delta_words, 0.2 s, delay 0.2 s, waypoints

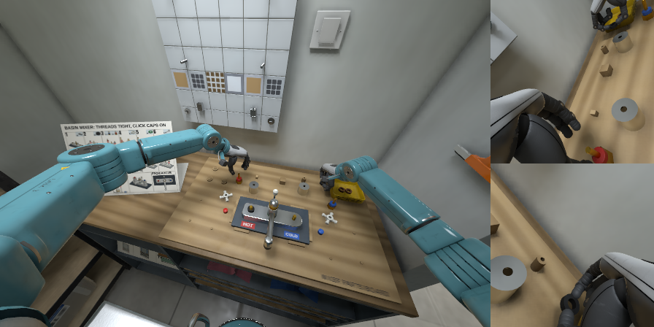R 331 534 456, 0 100 1, 7 -1 100, 10, tips 18 29 106, 18 63 108, 6 44 67. L -28 485 496, 0 100 0, -78 0 -62, 42, tips 15 -18 124, 24 -75 125, 6 -75 125. Base. Camera 578, 0 67 74, 100 0 0

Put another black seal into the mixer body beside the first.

R left 66 up 22 near 67 ccw 14 close 10t500503498i501494497m500500497 L right 0 open 1t500500500i500500500m500500500 B499500500
